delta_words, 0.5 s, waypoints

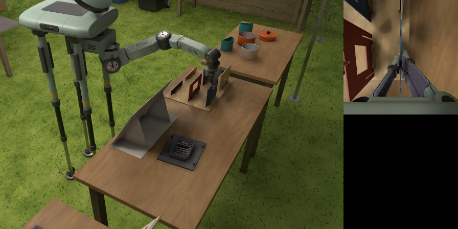R 292 1066 1724, 14 96 26, 88 0 -48, 3. Base. Camera 1183, 2 60 80, 100 -3 0

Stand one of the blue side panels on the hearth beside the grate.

R left 2 up 53 near 3 cw 1 close 3 B500500500
